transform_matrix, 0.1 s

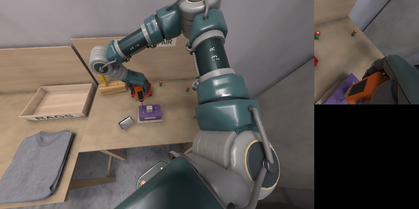R 465 -175 246, -2 1 -100, -28 -96 0, 36, tips 14 20 124, 20 70 125, 4 71 126, -13 71 122, -28 66 109. Base. Head -35 56. Camera 113 -44 656, 46 -31 -83, -57 -82 0
matrix: 0.961 -0.277 -0.021 0.465 -0.277 -0.961 0.008 -0.175 -0.023 -0.001 -1.000 0.246; gripper: 0.036; thumb: 0.014 0.020 0.124; index: 0.020 0.070 0.125; middle: 0.004 0.071 0.126; ring: -0.013 0.071 0.122; little: -0.028 0.066 0.109
base: 0.000 0.000 0.000
head: -0.604 0.979

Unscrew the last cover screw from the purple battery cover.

matrix: 0.961 -0.277 -0.019 0.465 -0.277 -0.961 0.009 -0.175 -0.021 -0.004 -1.000 0.256; gripper: 0.021; thumb: 0.015 0.062 0.107; index: 0.020 0.047 0.117; middle: 0.005 0.056 0.120; ring: -0.012 0.063 0.120
head: -0.601 0.978
